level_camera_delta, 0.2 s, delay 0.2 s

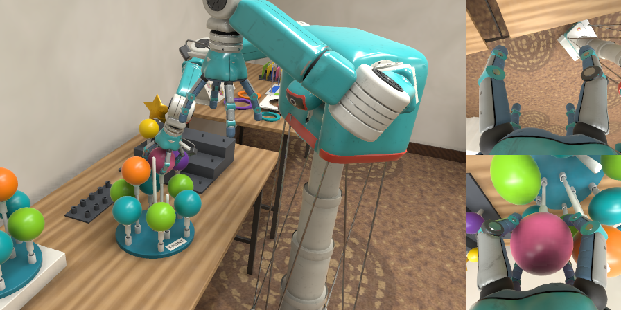R -188 617 1209, -32 93 19, -91 -24 -34, 81, tips 0 -51 123, 47 0 123, 0 44 123, -47 0 123. L -1 279 749, 0 100 0, -25 0 97, 126, tips 0 73 123, 73 0 123, 0 -73 123, -73 0 123. Base. Camera 1602, 3 43 90, 100 -7 0

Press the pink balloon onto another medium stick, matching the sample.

R500505500500500500485t500512500i478503497m500480496r523503497 L500500500 B500500500
